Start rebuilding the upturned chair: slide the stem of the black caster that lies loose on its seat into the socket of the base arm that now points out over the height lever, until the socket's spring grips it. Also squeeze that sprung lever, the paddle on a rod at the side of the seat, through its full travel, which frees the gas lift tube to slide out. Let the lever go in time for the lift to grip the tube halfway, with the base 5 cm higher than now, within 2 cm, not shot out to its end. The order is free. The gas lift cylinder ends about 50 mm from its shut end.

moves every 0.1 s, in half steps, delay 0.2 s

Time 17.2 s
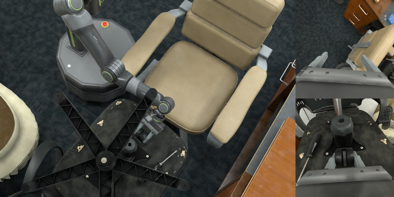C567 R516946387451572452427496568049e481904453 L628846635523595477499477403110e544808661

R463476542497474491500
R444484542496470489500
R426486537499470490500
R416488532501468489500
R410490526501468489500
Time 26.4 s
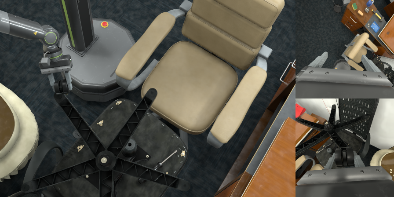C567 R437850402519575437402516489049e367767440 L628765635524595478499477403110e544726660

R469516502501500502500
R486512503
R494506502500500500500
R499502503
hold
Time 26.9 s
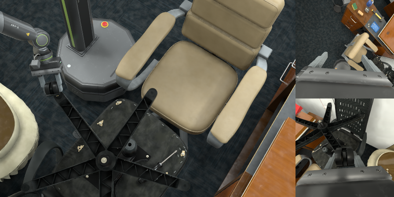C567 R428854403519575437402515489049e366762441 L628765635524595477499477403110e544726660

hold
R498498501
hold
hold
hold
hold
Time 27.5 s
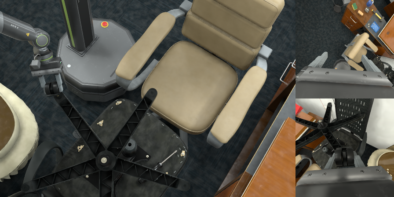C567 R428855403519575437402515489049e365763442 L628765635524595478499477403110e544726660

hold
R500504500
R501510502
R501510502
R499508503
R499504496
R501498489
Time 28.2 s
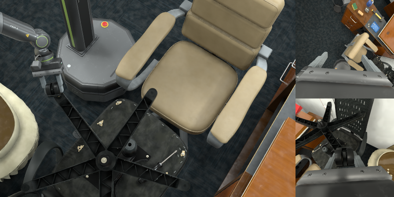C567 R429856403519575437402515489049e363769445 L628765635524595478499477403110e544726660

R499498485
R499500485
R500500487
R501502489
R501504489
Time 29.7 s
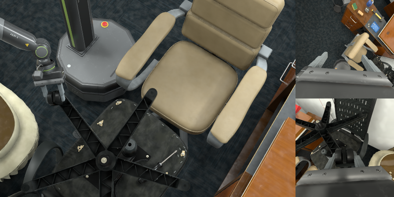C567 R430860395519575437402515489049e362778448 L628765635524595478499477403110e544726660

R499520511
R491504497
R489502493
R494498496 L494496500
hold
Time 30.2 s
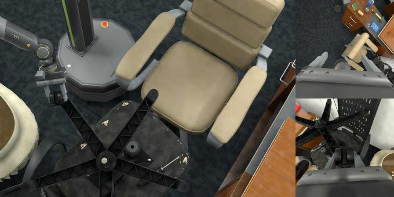C567 R432865397520576438402517489049e361787453 L628765635523595477499477403110e544726660

R497490499
R497488499 L499502504
R497486499
R499486498
R499486498
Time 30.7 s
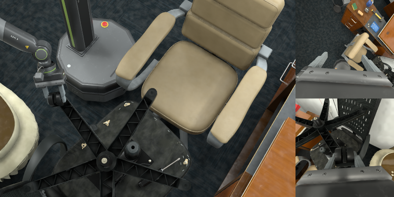C567 R431865396519576438402516489049e361786452 L628765635524595477499477403110e544726660

R499488498
R499490498
R501492497
R501492497
hold
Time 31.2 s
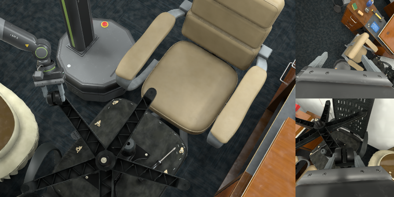C567 R430862396518576437402514489049e361783450 L628765635524595477499477403110e544725660

hold
hold
hold
hold
R503500497500500494531
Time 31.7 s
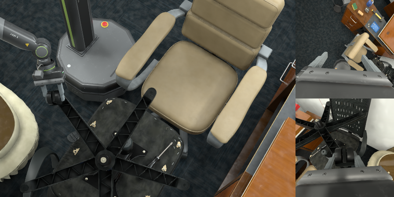C567 R430861396517576437402513489049e362781449 L628765635524595477499477403110e544725660

hold
R503500497501502496500
L496498499
hold
hold
hold
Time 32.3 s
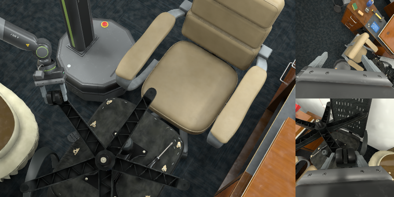C567 R431861395518575437402514489070e362781449 L628765635524595478499477403110e544726660

hold
R496500506 L496498501
R496498514
R494494532
R492492551
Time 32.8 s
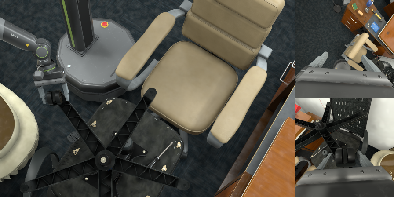C567 R431862396519575437402515489080e361781449 L628765635524595477499477403110e544726660

R488490565
R486486572
R488486571
R489488567
R490490552
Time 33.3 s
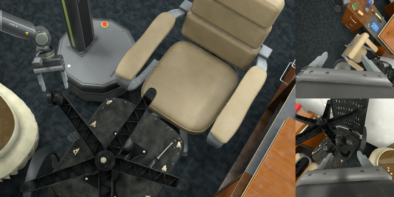C567 R429859410519575437402515489080e357778454 L628765635524595478499477403110e544726660

R494494534
R495498516
hold
R498500501
hold
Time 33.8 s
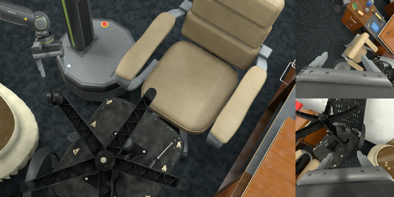C567 R427857422519575437402515489080e353780462 L628765635524595477499477403110e544726660

hold
hold
hold
hold
hold
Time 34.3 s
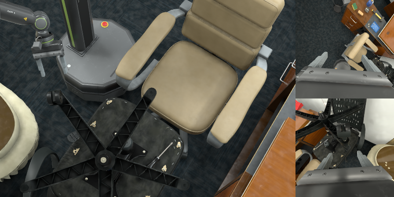C567 R427857422519575437402515489080e353780463 L628765635524595478499477403110e544726660

hold
hold
hold
hold
hold
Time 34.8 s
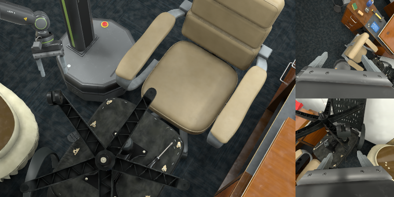C567 R427857422519575437402515489080e353780463 L628765635524595477499477403110e544726660

done
